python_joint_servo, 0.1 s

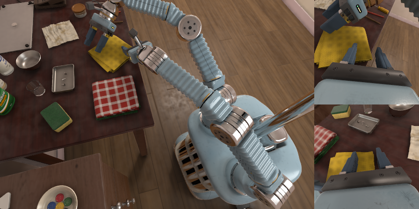R joints -105 -32 -116 52 3 76 113, 543 -551 802, 69 46 -56, 56 -83 0, 55. L joints -65 62 -5 45 17 32 154, 391 -497 801, 21 -86 -47, -97 -24 0, 55. Torso joints 204. Camera 483 69 1384, -16 -41 -90, -94 33 2
right.servo_j([-1.828, -0.550, -2.032, 0.902, 0.050, 1.332, 1.970])
right.gripper.move(0.055)
left.servo_j([-1.137, 1.077, -0.080, 0.784, 0.303, 0.559, 2.694])
left.gripper.move(0.055)
torso.move(0.204)

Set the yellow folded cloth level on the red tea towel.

right.servo_j([-1.815, -0.534, -2.042, 0.950, 0.033, 1.297, 1.975])
left.servo_j([-1.139, 1.071, -0.083, 0.825, 0.304, 0.533, 2.695])
